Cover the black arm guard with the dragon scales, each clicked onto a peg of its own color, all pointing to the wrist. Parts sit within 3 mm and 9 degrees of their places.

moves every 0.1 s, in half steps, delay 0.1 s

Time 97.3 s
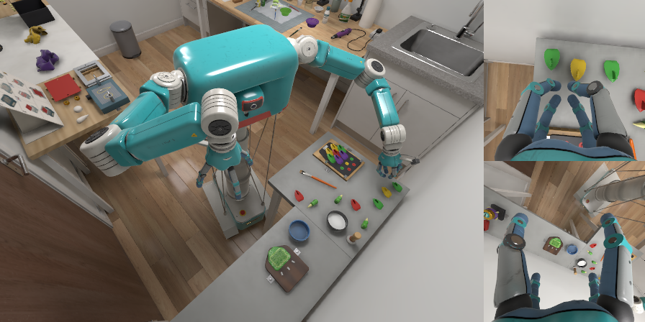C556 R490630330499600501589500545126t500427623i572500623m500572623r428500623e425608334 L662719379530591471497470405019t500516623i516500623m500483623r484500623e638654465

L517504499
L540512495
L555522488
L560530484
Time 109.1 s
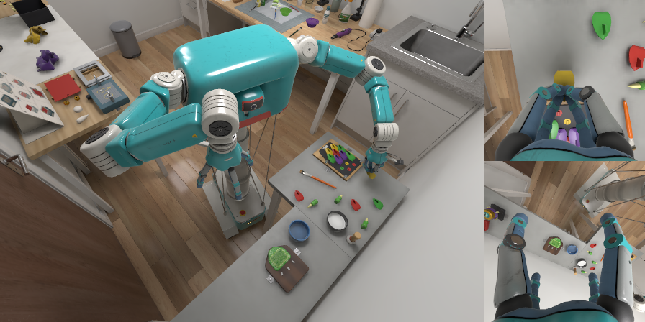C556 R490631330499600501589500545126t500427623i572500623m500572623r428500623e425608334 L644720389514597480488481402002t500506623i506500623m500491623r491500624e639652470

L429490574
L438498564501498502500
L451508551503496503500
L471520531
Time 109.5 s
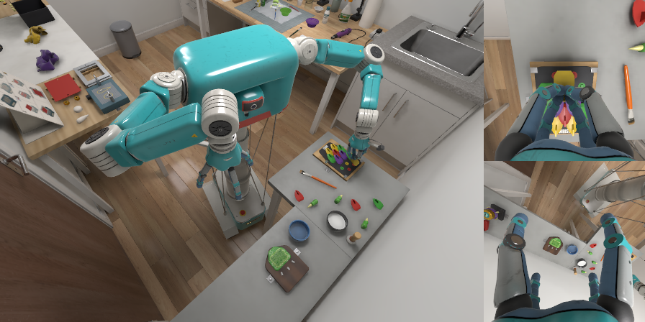C556 R490631330499600501589500545126t500427623i572500623m500572623r428500623e425608334 L630719404513597480491481402002t500506623i506500623m500491623r491500624e639647482

L486526514
L495518504
hold
hold
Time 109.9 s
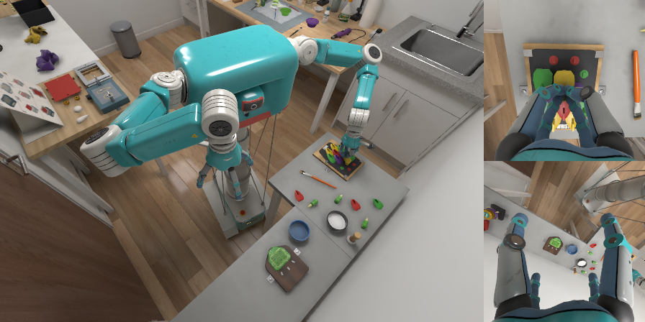C556 R490631330499600501589500545126t500427623i572500623m500572623r428500623e425608334 L626723408512598481492482402002t500506623i506500623m500491623r491500624e638649485

hold
L501504502498500501500
L501510502
L500510500498502501500
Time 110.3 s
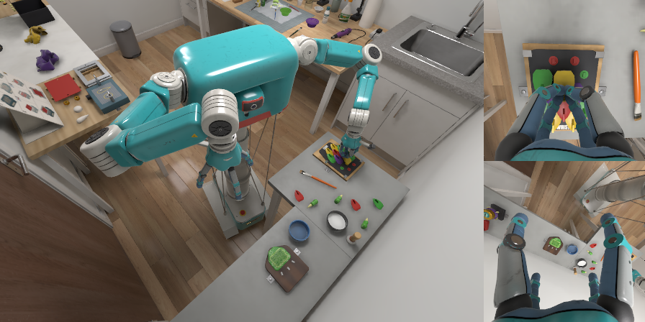C556 R490631330499600501589500545126t500427623i572500623m500572623r428500623e425608334 L626724408511598481492482402002t500506623i506500623m500491623r491500624e638649485

L500508500
L498506501
L498504501
hold
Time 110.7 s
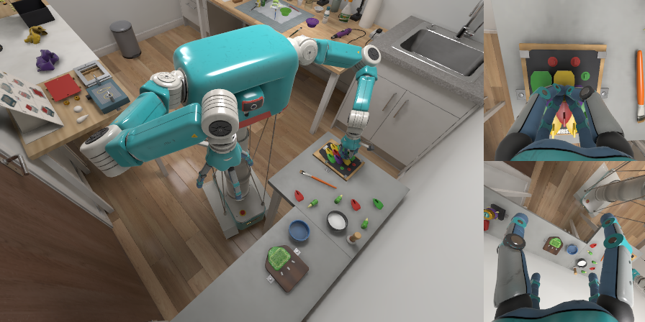C556 R490631330499600501589500545126t500427623i572500623m500572623r428500623e425608334 L626726408511597480492481402002t500506623i506500623m500491623r491500624e638651485

hold
hold
Lt500497498i494500497m500506497r508500496
L502498499t500501500i499500500m500501500r501500500
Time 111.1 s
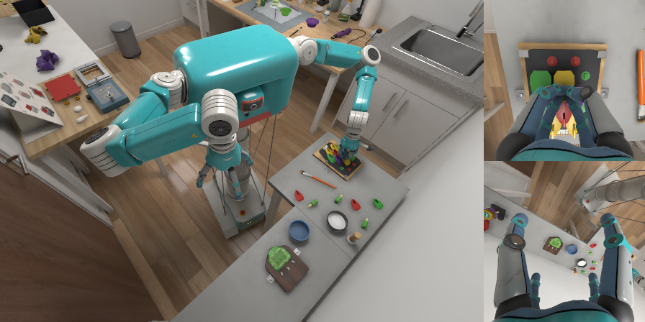C556 R490631330499600501589500545126t500427623i572500623m500572623r428500623e425608334 L626727408511597480492481402002t500506623i506500623m500491623r491500624e638651485

L505498496t500501500i502500500m500499500r499500500
L508498494t500502500i503500500m500497500r497500500
L510500490504500499500t500503499i504500499m500497499r497500499
L510504484506500498500t500507500i508500500m500493499r493500499e502506475
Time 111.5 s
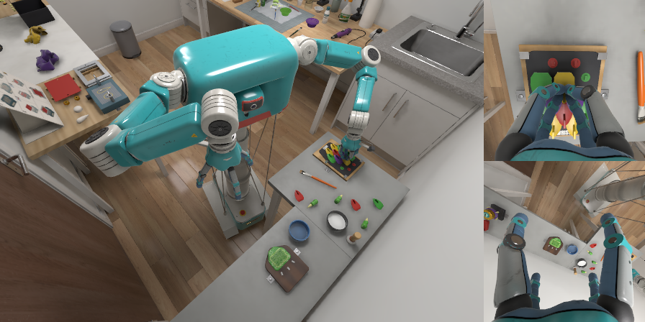C556 R490631330499600501589500545126t500427623i572500623m500572623r428500623e425608334 L627726407511598481492481402006t500508623i508500624m500489624r489500625e638651484

L516504479507502496500i507500500r494500499
L519504476507502496500m500497500r496500499
L513506484t500503500r499500500
L506510495
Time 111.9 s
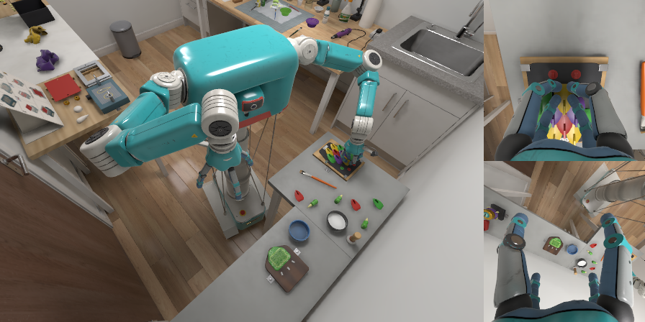C556 R490631330499600501589500545126t500427623i572500623m500572623r428500623e425608334 L630728403512598486491487401018t500515623i515500623m500483623r484500623e638653478

L502518499t500501500
L500526503
L498538504
L499544506r497500502
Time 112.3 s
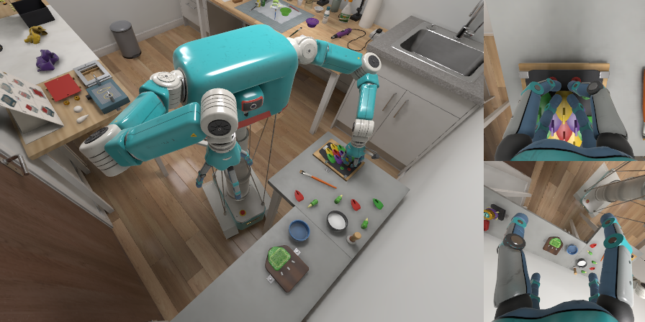C556 R489630331500600501589500545126t500427623i572500623m500572623r428500623e425608334 L631730401513598485490486401017t500516623i516500623m500486621r486500622e638655477

L496538508m500494504
L496534511m500491506r491500505
L496534511m500489507r490500506
Lm500488507r488500506
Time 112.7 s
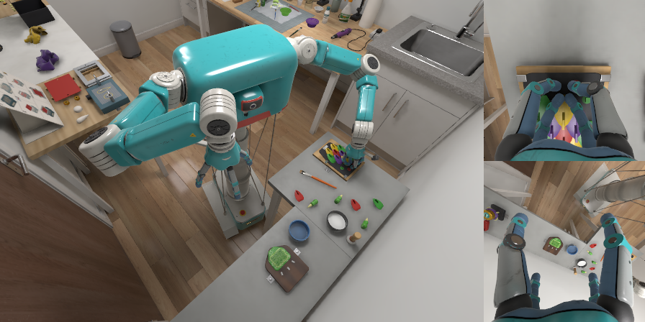C556 R489631331500600501589500545126t500427623i572500623m500572623r428500623e425608334 L632731401513598485490486401012t500516623i516500623m500491619r490500619e637656476

L496530511m500486508r487500507
L496512511m500484508r485500507
L498486507m500483509r484500508
L506462485499500498500m500481508r483500507
L511444457495500497500m500484506r486500505
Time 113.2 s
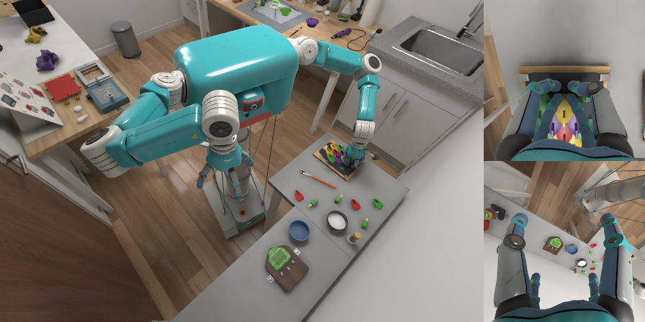C556 R490631330499600501589500545126t500427623i572500623m500572623r428500623e425608334 L632729401513598486491487401021t500516623i516500623m500482625r482500625e638655476

L523450427492500494500m500500499r500500499
L530468411492498494500m500508496r507500497
L533482405492498494500m500510495r509500496
L532488406492498494500m500507497
